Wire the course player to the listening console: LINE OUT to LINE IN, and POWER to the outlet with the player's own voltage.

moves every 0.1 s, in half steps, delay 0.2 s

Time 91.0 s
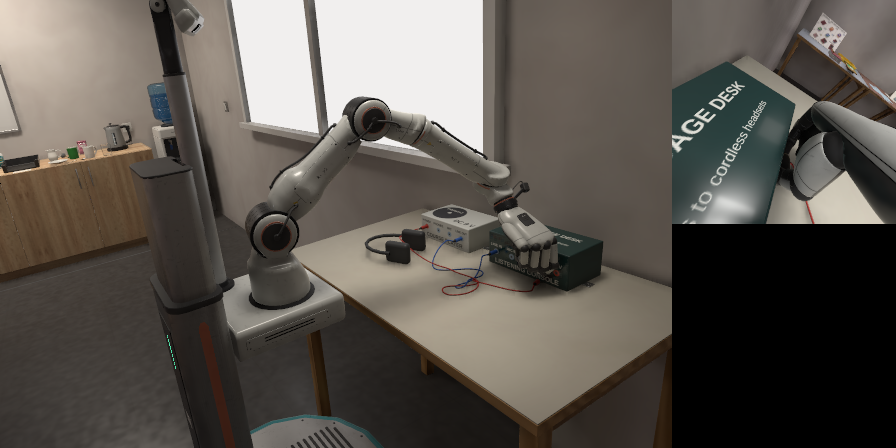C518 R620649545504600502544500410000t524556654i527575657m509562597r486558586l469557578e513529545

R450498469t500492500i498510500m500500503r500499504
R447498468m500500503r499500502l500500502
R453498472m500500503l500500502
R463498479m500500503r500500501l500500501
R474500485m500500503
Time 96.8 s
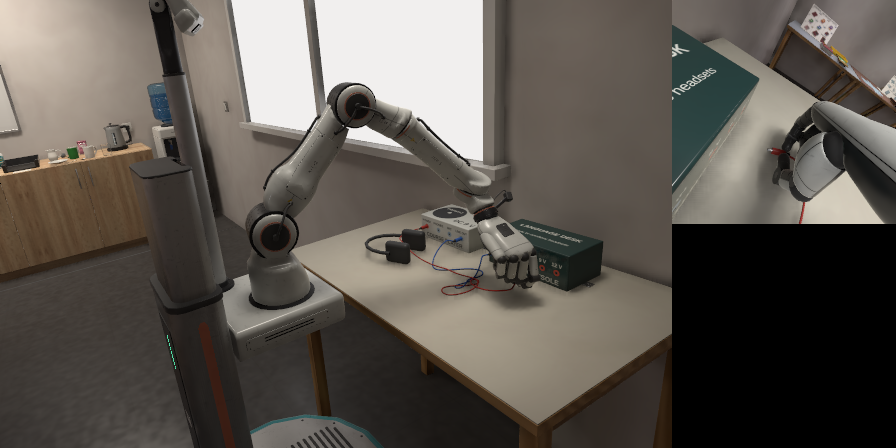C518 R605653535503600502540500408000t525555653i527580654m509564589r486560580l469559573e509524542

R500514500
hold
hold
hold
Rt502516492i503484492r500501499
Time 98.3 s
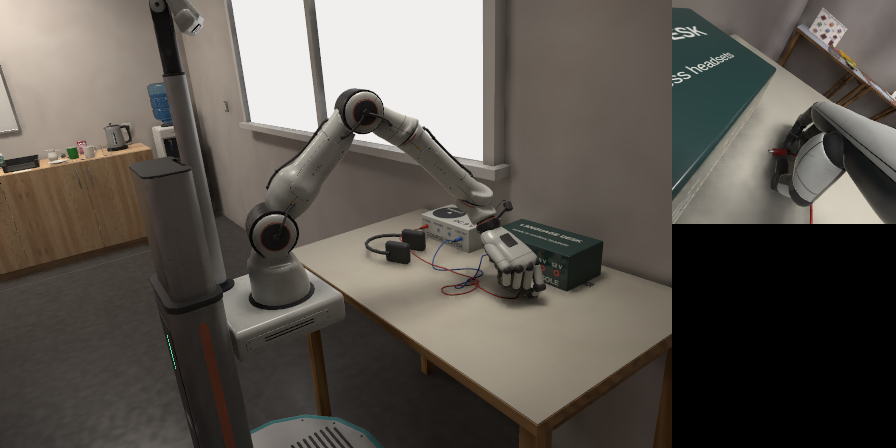C518 R607658537504600502551500414009t524545654i525589655m509563596r486557585l469557577e509524541

R500502500501494497500t500498501i499501502m500500503r500500503l501499505
Ri499502502m500500503r500500503
Rm500500503r500500503
R497502499500498500500m500500503r500500503l500500501
R499500498500484500500i499503502
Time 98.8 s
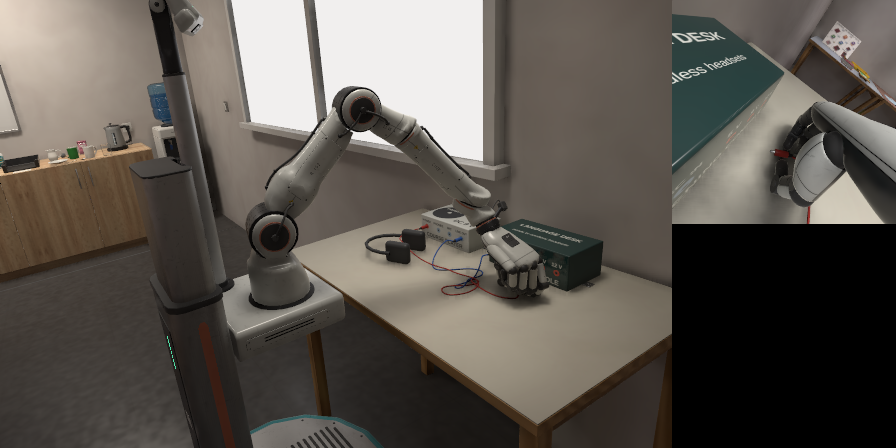C518 R608658537504600503557500418010t524544654i525588656m509562604r486557591l470555584e509523540

R503500497500470500500t501499501m500500501
R503502497500462500500
R503504497500464500500t500501500
R501504497500478500500i499502501
R499504498
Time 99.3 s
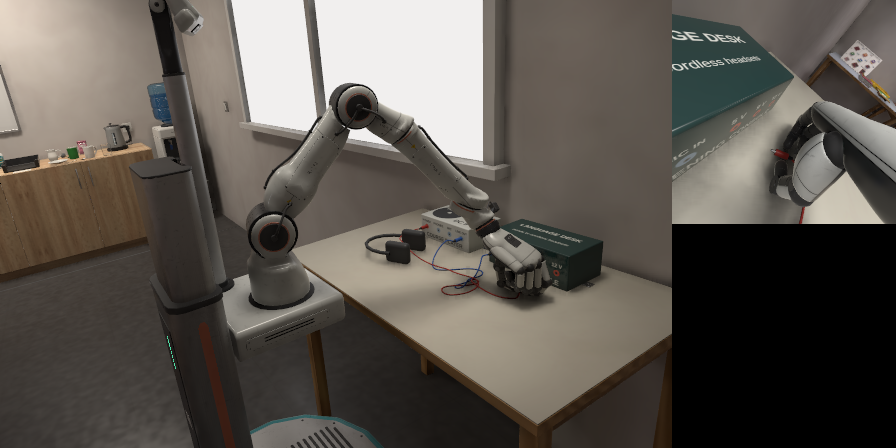C518 R609658536503600503576500435012t525543655i525589656m509562606r486557593l470555585e506521537

hold
hold
Rt500505500i500496501
hold
Ri501495500
Rt500503500i501495500
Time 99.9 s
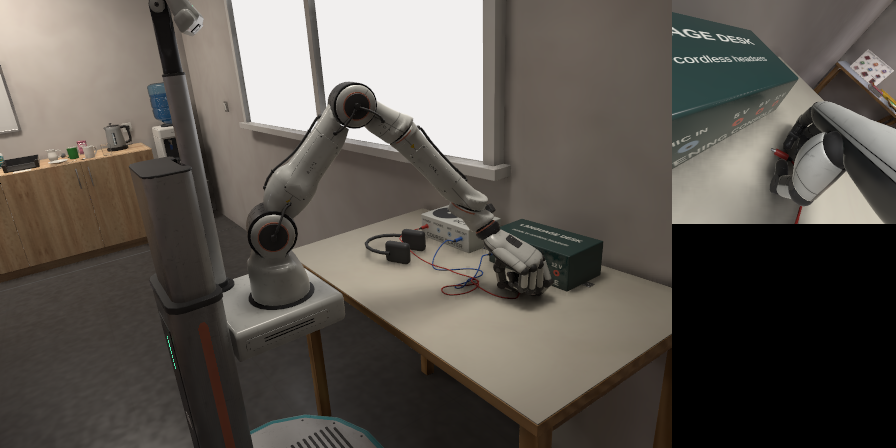C518 R609658536504600503578499438006t525547655i525587657m509562606r486557593l470555585e506520536

Ri501495500
Rt500502500i500496500
R497502499t500503500i500496501
Rt500499500i500501500
Rt501508496i501493496m500500498r499500498l501500498
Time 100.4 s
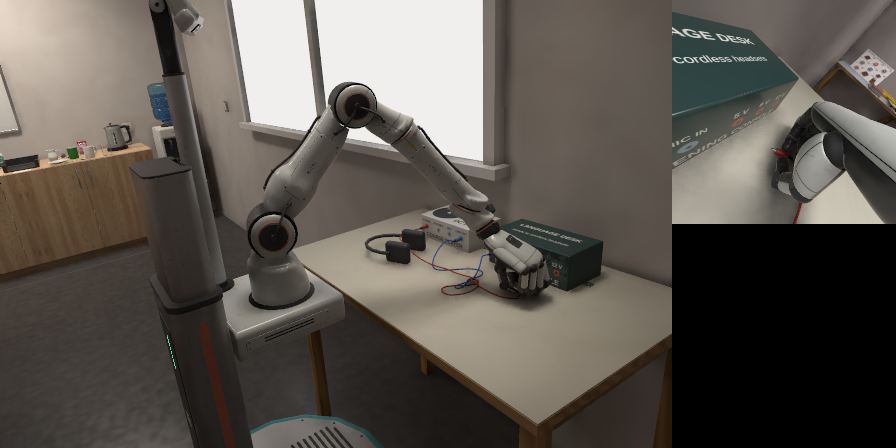C518 R609658536503600503578500438000t524550654i526581656m509562606r486557593l470555585e506520536

R497502499t502517491i503484491m500499495r500500496l501501496
Rt503523488i504478487r500500496
Ri504480488m500500495r500500496l501501496
Rt503523488i504479488m500500495r500500496l501501496
Rm500500496r500501496
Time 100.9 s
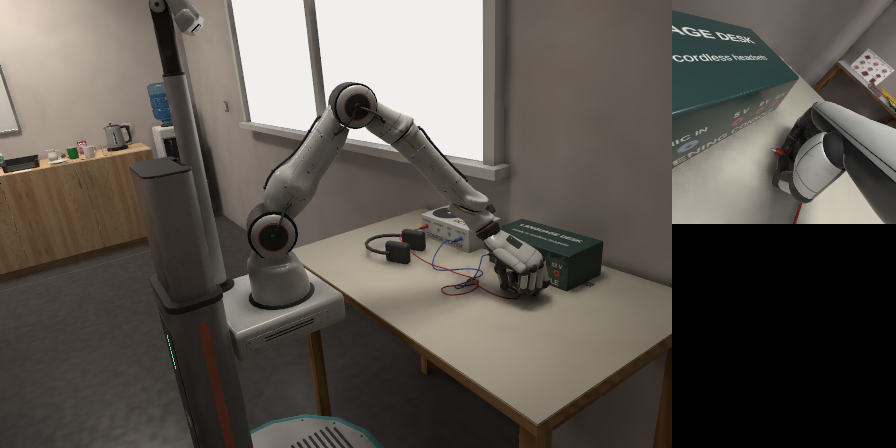C518 R609658536503600503578500438000t524553653i527578655m509561601r486557589l470556581e506520537

Rm500500496r500501496l500501497
Rt504523488m500500496r500501496l500501497
R497492499500506500500m500500496r499501496l500501497
R497484497500516500500m500501496l500501497
R495474498500524500500r499502498
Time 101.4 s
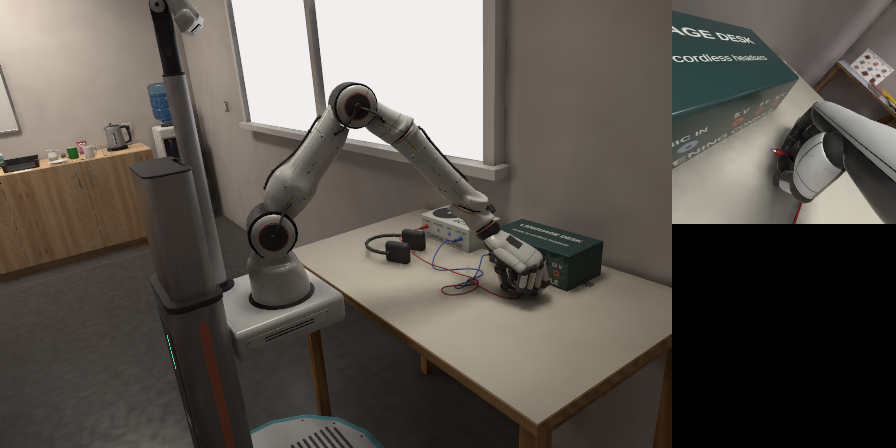C518 R609658536503600503578500437000t524553653i526578655m509561594r486558583l470558575e506520537

R489468496500530500500
R485466496500534500500m500502498r500502499l500501499
R479466492501534502500
R472466490501532502500
R468466487501528502500
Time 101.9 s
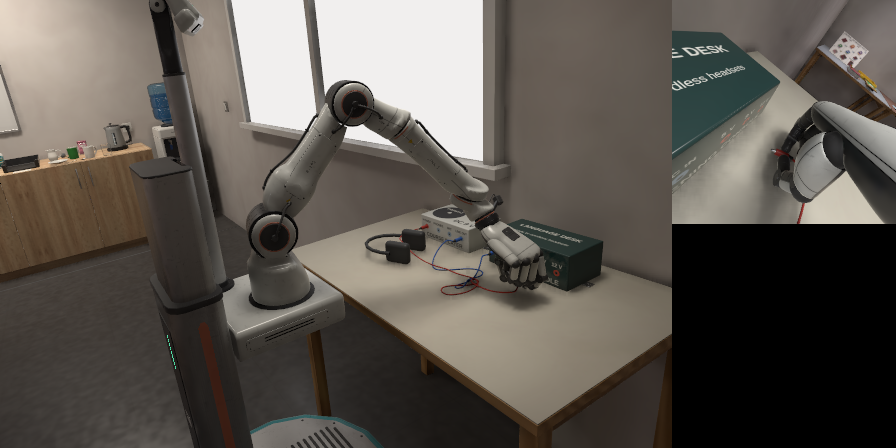C518 R606650535505600503556500417000t524553653i526578655m509564589r486560580l469560572e503519538

R468470486499518503500
R470472487
R481482491
R492494497500500500500
R497500499
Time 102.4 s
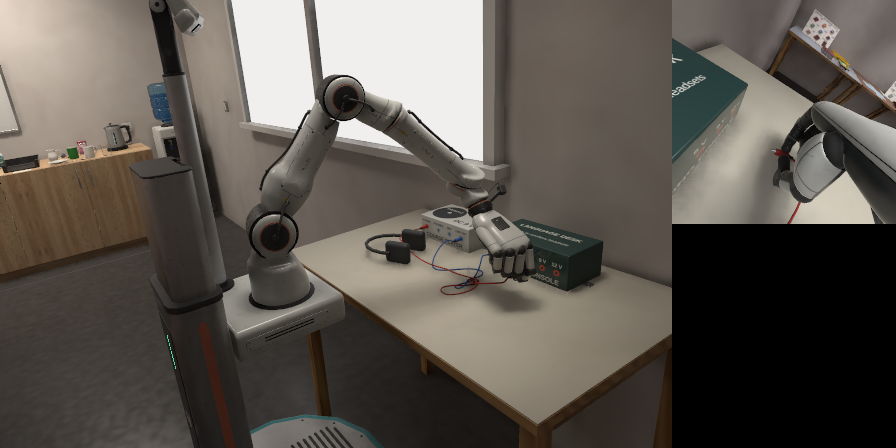C518 R599643532505600502544500410000t524553653i526578655m509564589r486560580l469560572e498514537

hold
hold
hold
R512504508
R527510517501502497500
R541516526502502495500
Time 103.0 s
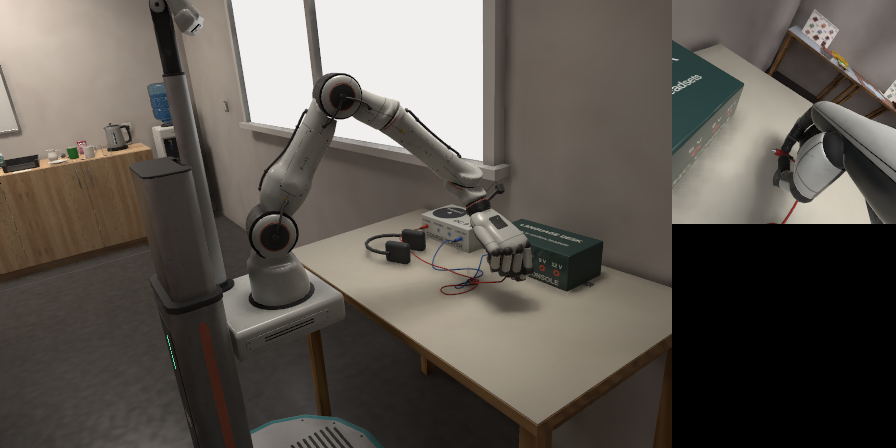C518 R600643532505600502544500410000t524553653i526578655m509564589r486560580l469560572e499515538

R550518531504502494500
R555518533506504493500
R555516533507504491500
R545510529
R534504523502500495500
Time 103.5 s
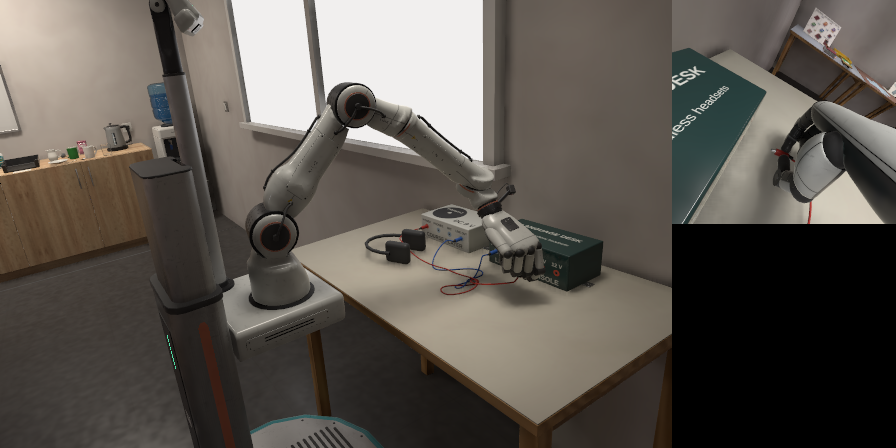C518 R612648539509600505542501409000t524553653i526578655m509564589r486560580l469560572e509524542

R523498514
R515498509
R512498508500502500500
R510498509500506500500
hold
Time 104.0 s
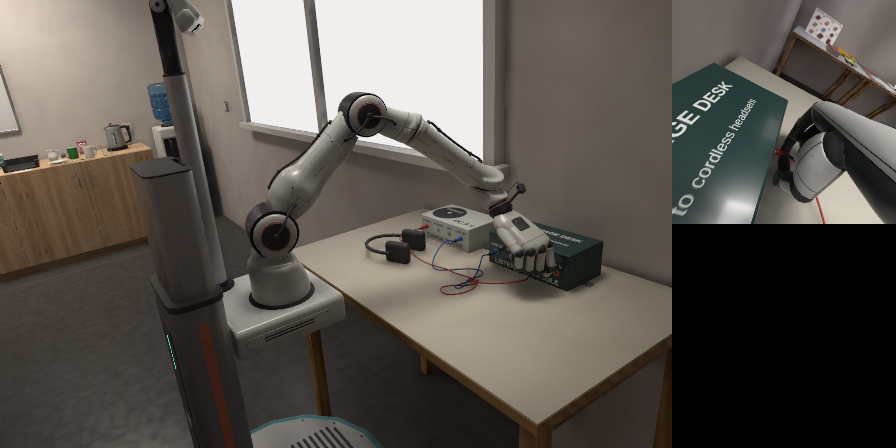C518 R620649544511599506541501409000t524553653i526578655m509564589r486560580l469560572e513528544

hold
R506496504500502500500
R510498509498506501500
R514498512499508503500
R514498513499506503500
